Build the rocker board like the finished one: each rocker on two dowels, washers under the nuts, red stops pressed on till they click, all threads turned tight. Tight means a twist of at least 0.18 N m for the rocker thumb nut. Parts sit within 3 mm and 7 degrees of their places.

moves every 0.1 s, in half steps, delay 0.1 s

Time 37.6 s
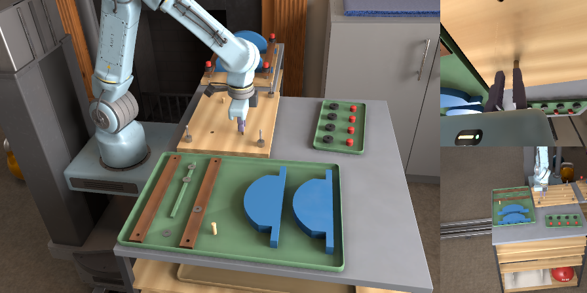C535 R506653485501600499519501598016e441555502

R498526500
R500530500
R498526500
R498528500
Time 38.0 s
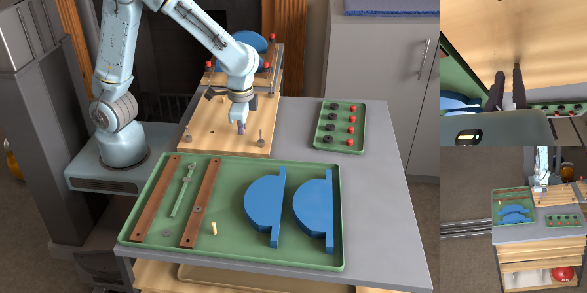C535 R507655485502600499519500598016e443556501

hold
hold
R498508500
R498490498
R496482483
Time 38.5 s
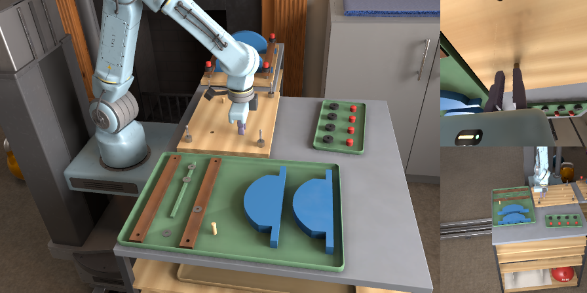C535 R506655485501600500519500598016e442556501

R493482463
R487490436
R480494412
R478496398
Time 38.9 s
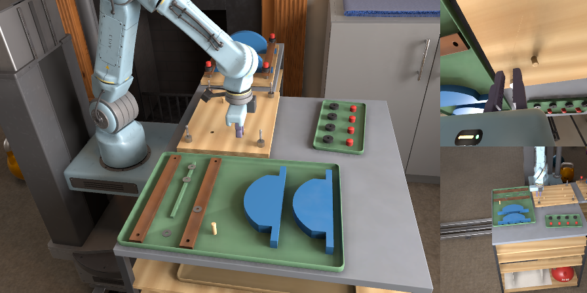C535 R504652475501600499519501598016e441556500

R477496394e499510453
R477496392e501512452
R477496394
R479498396500500500500
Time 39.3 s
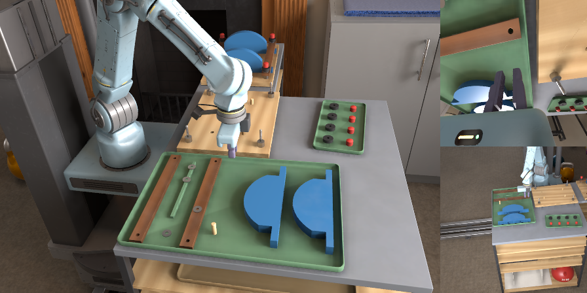C535 R499651451501600499519501598016e440558491

R477498394
R479498394
R479496394
R479496396
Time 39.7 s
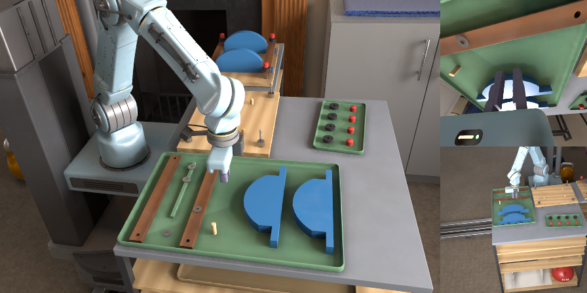C535 R494650428500600500519500598016e442562480

R477498396
R480498402
R484500417
R490508446500500500500
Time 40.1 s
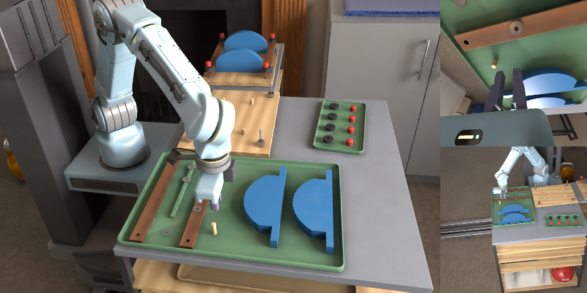C535 R490649406500600500519500598016e443568467

R494516471
R497512490
hold
R500500500
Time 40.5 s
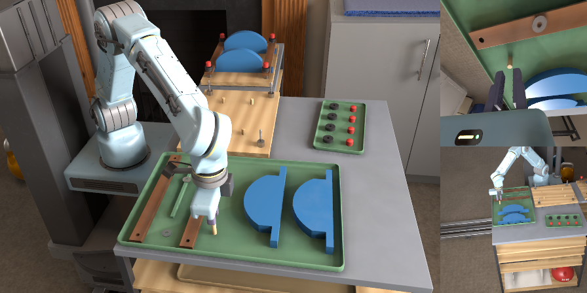C535 R489651400500600500519500598016e444572462

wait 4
R500504502
R500508502
R500514500
R498520500
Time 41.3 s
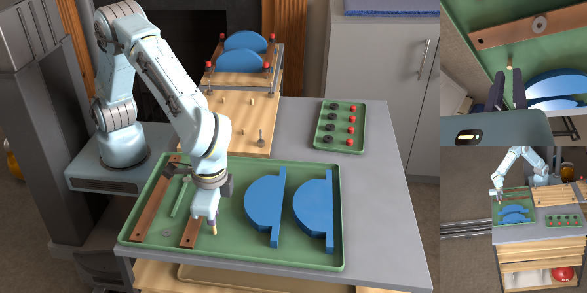C535 R489652400500600500519500598016e444572462

R498524498
R499524496
R500516498
R500506500
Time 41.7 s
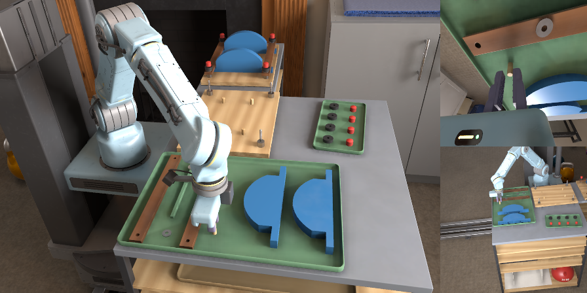C535 R488657399500600500519500598016e445573460

hold
R500502498498500500485
hold
R500500500500500500500
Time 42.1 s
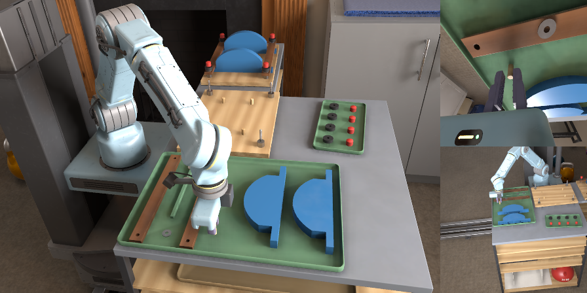C535 R488658399500600499519501598016e445574460

hold
hold
hold
hold
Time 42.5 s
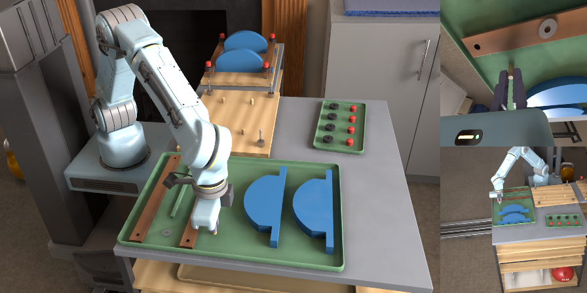C535 R488658399500600499519501598009e445574460

hold
R500484502
R501470510
R499474532
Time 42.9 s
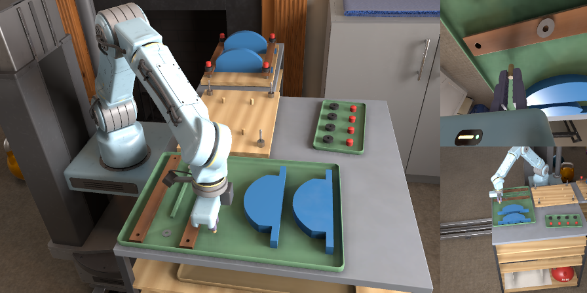C535 R488656400501600499519501598009e445573460

R498488556
R499492581
R498494601
R499494609
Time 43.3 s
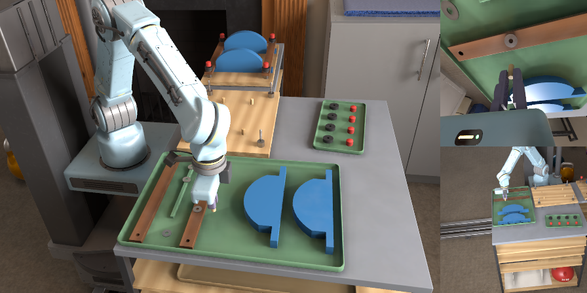C535 R488653414501600499519501598009e442567469

R498494611
R498494611
R497494609
R496494611
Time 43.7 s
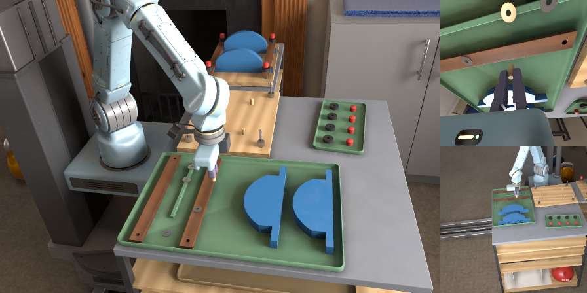C535 R488652438501600499519501598009e438558484

R498494611
R499496609
R499496607
R498494611
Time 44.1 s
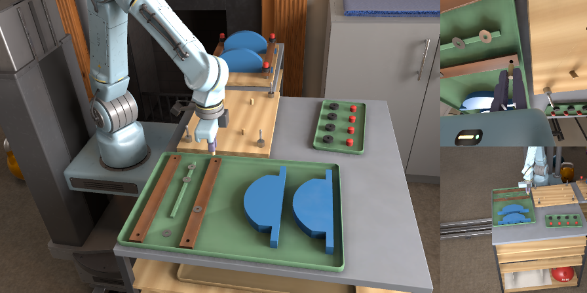C535 R487651462501600499519501598009e431553498

R497494609
R498494599
R500498587
R499508561
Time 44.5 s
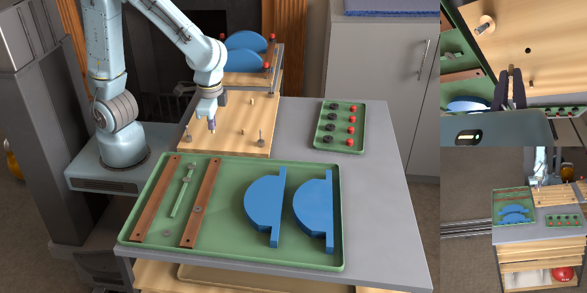C535 R486650485501600499519501598009e425551508

R500516530
R501512510
hold
hold
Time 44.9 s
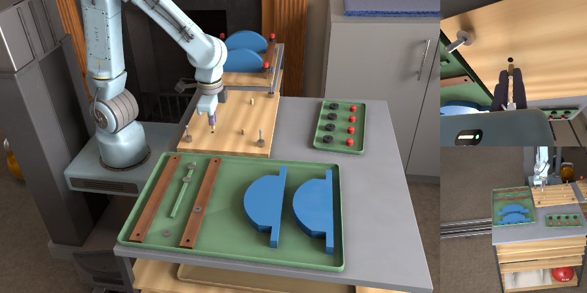C535 R486652492501600499519501598009e424551510

hold
R500500500
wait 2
R496500499
R494502501
R494504501
R494506501500500498500
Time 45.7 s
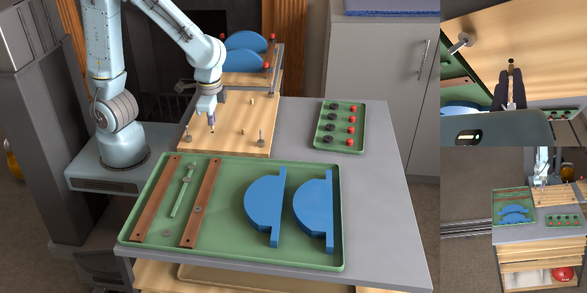C535 R485652492501600499519501598009e424551510

R496508499
R498510500
R502512500
R502510500
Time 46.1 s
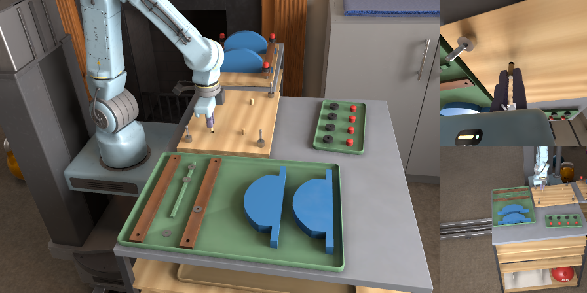C535 R485654492502600499519500598009e424551510

R502508500
R500506500
hold
hold
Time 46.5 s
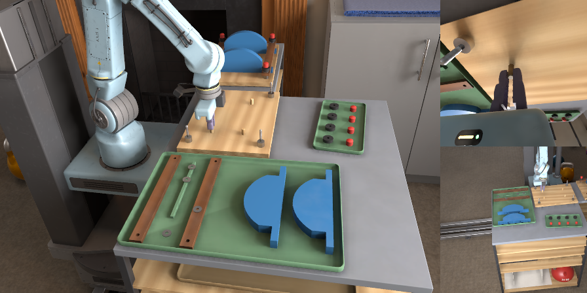C535 R485655492502600499519501598009e425551509

R500508500
R500514500
hold
R500510500502500500510
R500510500502500500507
